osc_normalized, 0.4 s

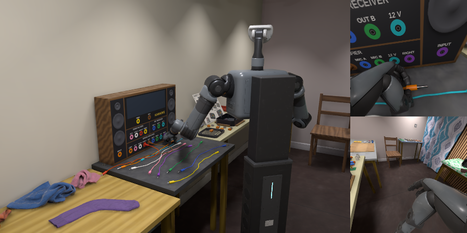R 529 -304 221, 44 12 -89, 3 -99 -12, 71, tips 17 -13 122, 29 105 124, 6 44 75, -13 40 67. L 616 354 -1, 33 -31 -89, -51 -85 11, 0, tips 17 -33 107, 25 -55 108, 6 -44 67, -13 -41 59. Base. Camera -1308 739 702, 95 -21 -25, -21 -98 -1

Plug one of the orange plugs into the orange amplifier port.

[0.000, 0.000, 0.000, 0.000, 0.000, 0.000, -0.48, 0.000, 0.000, 0.000, 0.000, 0.000, 0.000, 0.000, 0.000, 0.000, 0.000, 0.000, 0.000, -0.122, -0.108, 0.357, -0.010, 0.019, 0.234, 1.00, -0.004, 0.036, 0.019, 0.006, -0.023, 0.019, 0.000, -0.007, -0.012, -0.001, -0.005, -0.012, 0.000, 0.000, 0.000]
